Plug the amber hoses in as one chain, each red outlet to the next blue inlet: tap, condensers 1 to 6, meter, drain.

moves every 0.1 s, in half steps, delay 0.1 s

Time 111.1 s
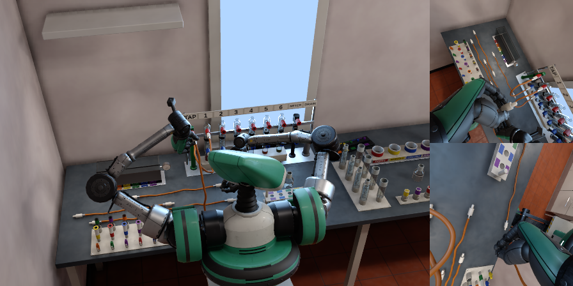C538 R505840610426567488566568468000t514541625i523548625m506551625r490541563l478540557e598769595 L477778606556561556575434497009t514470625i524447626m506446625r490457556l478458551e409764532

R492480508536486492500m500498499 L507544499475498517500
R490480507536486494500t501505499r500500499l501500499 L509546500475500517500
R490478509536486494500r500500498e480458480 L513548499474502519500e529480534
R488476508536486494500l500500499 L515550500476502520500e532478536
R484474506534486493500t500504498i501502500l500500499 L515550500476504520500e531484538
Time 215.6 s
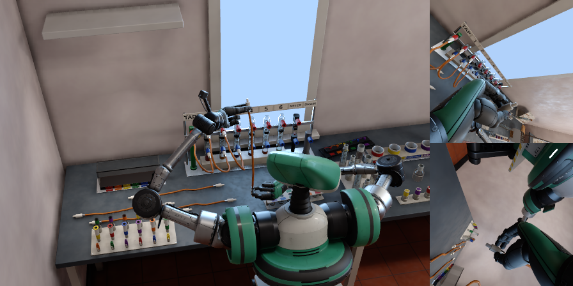C538 R538839603405516525474493404011t515533625i524558626m507560625r490540566l479539559e663801590 L526748620593495536527445421009t513470625i524446627m505445626r490457556l478458551e444779524

Rt501509498i499498499m500496499r500500499l500500499
Rt499495501i500502501m501503501r500500501l500500501 Lt505475492m500511494
Rt499485502i501510501m501511501
Rt499482502i501514500m500515501
Rt500485501i500514500m500514501
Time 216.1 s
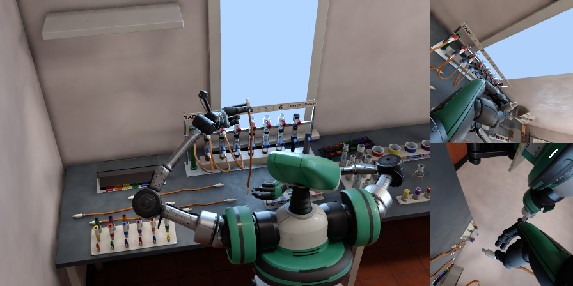C538 R538839603405516525474493404015t515532624i524562626m507562625r490540566l478539559e663801590 L526748620593495536527445421009t514470625i524446627m506445626r490457556l478458551e444779524

Rt500491500i500508500m500508500
Rm500503500
hold
hold
hold
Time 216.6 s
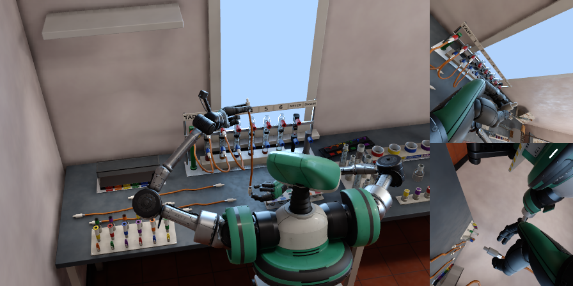C538 R538839603405516525474493404037t515521624i524573626m507573625r490540566l478539560e663801590 L526748620593495536527445421009t514469625i524446627m506445626r490457556l478458551e444779524

hold
hold
hold
hold
hold
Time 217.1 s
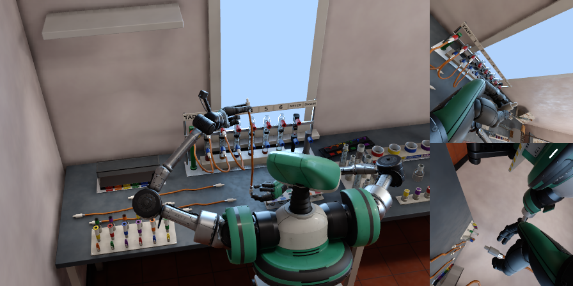C538 R538839603405516525474493404037t515521624i524573626m507573625r490540566l478539560e663801590 L526748620593495536527445421009t514469625i524446627m506445626r490457556l478458551e444779524

hold
hold
R497500501
R494500504
R491502505502500501500
R489502506
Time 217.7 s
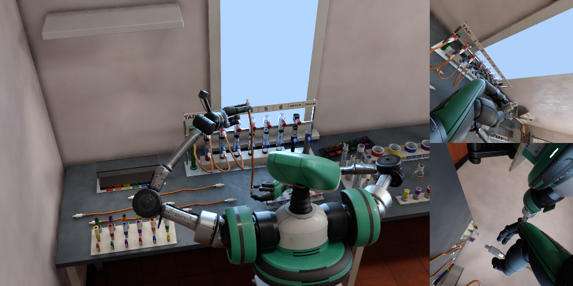C538 R537839604405516525474493404037t515521624i524573626m507573625r490540566l478539560e662801590 L526748620593495536527445421009t514469625i524446627m506445626r490457556l478458551e444779524

R491502505501500503500
R494502504
hold
hold
hold
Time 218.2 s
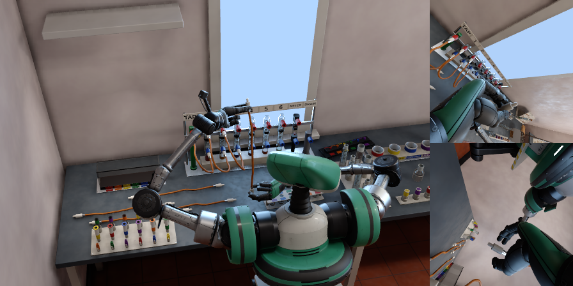C538 R535840605404515525474493404037t515521624i524573626m507573625r490540566l478539560e660802591 L526748620593495536527445421009t514469625i524446627m506445626r490457556l478458551e444779524

Rt500506500i500494500m500495500
hold
Rt500505500i500494500m500495500
Rt500504500i500494500m500495500
Rt500504500i500494500m500495500
Rt500504500i500494500m500495500
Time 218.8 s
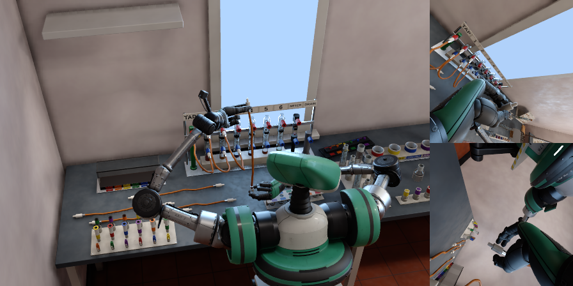C538 R535840605404515525474493404020t515528624i524563626m507564625r490540566l478539560e660802591 L526748620593495536527445421009t514469625i524446627m506445626r490457556l478458551e444779524

Rt500504500i500494500m500495500
Rt500504500i500494500m500495500
Rt500499500i500497500m500495500 Lt505475491i497513494
Ri500499499m500494500
Rt501510497i499494498m499497498r500500499l501500499
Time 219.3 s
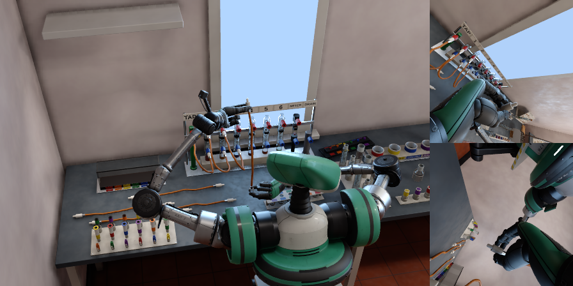C538 R535840605404515525474493404014t515529625i524557626m507557626r490540566l478539560e660802591 L526748620593495536527445421009t514470625i524446626m506445626r490457556l478458551e444779524

Rt502520494i498491497m499496497r500500497l501500497
Rt502525492i497488496m499493496
Rm500491495r500500497l501500497
Rt503521493i497487495r500500497
R503500497503500499500r500500497l500500498 L500500496497498501500
